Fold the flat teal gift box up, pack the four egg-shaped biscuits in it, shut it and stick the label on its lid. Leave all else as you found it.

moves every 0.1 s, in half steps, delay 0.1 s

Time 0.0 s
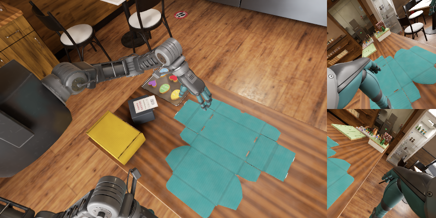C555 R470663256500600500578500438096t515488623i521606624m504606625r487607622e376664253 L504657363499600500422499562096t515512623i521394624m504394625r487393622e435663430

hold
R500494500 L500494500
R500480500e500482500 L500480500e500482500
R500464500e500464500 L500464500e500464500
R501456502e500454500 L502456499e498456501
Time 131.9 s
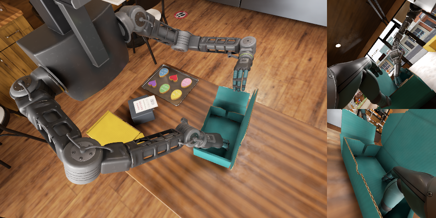C555 R522707334501600500599499512096t515488623i521604625m504607625r487607621e423620294 L555674388481568429532573561067t515494625i521413626m504413625r487413622e498668478

L503556535509496516500t500499500i500501500m500501500
L505578522t500492500i500505500m500504499
L499584489496506502500t500502500i500499500m500499500
L489572456494510501500m500499500
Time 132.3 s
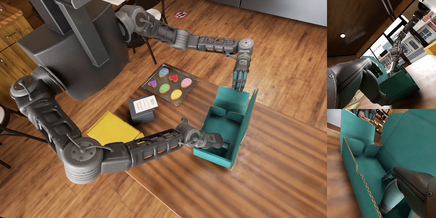C555 R522707334501600500599499512096t515488623i521604625m504607625r487607621e423620294 L556686394476569432523572565059t515489625i521415626m504415625r487413622e497670476

L481544435493508499500
L475518434493504495500e499514464
L476506440492500490500e494512476
L477502446493500488500
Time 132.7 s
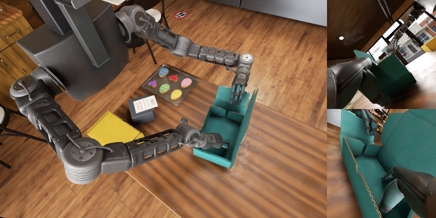C555 R522707334501600500599499512096t515488623i521604625m504607625r487607621e423620294 L552694381473565429528576559064t515492625i521413626m504413625r487413622e497673467

Rm499495502 L479500452494500485500
L480496459493500483500
L479498461495498482500
L476502461495498482500t498492500
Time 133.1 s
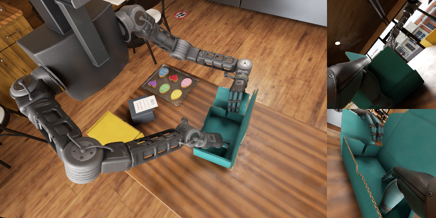C555 R522707334501600500599499512096t515488623i521604625m503605625r487607621e423620294 L550692372481565427536574557073t518501624i521413626m504413625r487413622e495675465

Rm501498503 L478508469496500489500t496487500
Rm502499503 Lt493484500
L481518483t491482500
Lt490480500
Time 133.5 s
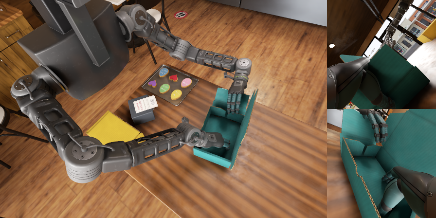C555 R523707334501600500599499512096t515488623i521604625m503604625r487607621e423620294 L549691369486568428541570558075t521503624i521413626m504413625r487413622e495675465

Rm502500502 L483518486t489483500i500496500m500496500r500496500
Rm502501502 L491506500t488482500
L500492516t488481500
L505480527t491482499
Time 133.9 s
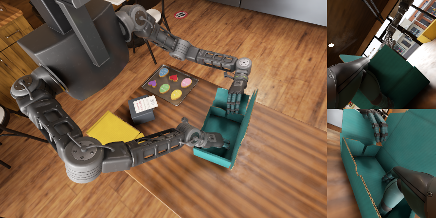C555 R522707334501600500599499512096t515487623i521604625m504606625r487607621e423620294 L549690370485568428541570558072t513497624i521410626m504410625r487410622e495675466

L510472535t497489499
L514470538t500495500
L515470535t502501501
L513464532t504504501
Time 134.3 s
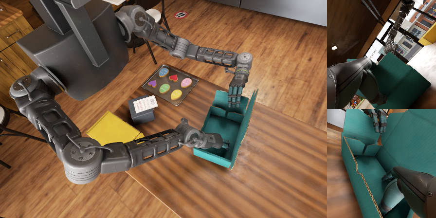C555 R522707334501600500599499512096t515488623i521604625m505608625r487607621e423620294 L552684376486565426541572556060t508485624i521410626m504409625r487409622e496673469

Rm500497503 L512454530t505510501e512482523
L511448528t505510500
Rm499497503 L511450528t503508500
Rm499497502 L506468519
